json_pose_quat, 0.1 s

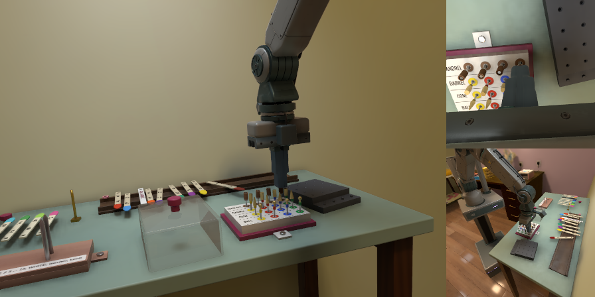R 596 170 61, 0 0 -100, 42 -91 0, 0. Camera -25 176 232, 97 16 -16, 15 -99 -8
{"arm": {"position": [0.596, 0.170, 0.061], "rotation": [0.000, -0.976, -0.216, -0.002], "gripper": 0.000}}

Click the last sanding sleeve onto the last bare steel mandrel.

{"arm": {"position": [0.596, 0.171, 0.065], "rotation": [0.000, -0.976, -0.216, 0.000]}}
